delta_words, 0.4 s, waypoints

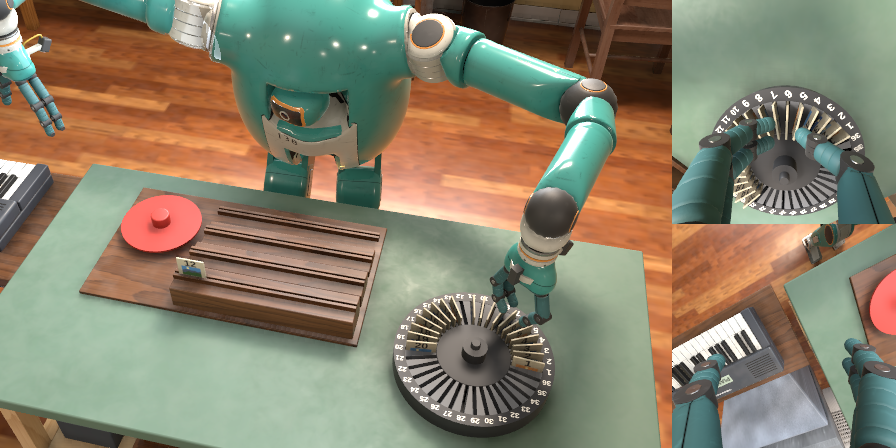R -587 846 1141, 0 100 0, 80 0 -60, 126, tips 0 -75 146, 12 74 147, -12 74 147. L 301 950 743, -2 100 4, 54 4 -84, 21, tips 0 21 146, 12 -17 146, -12 -18 146. Base. Camera 1039, 0 71 70, 100 0 0

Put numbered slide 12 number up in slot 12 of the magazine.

R right 0i500500500m500500500 L left 92 up 45 away 15 cw 8 close 2t500498500i500500500m500500500 B500500500
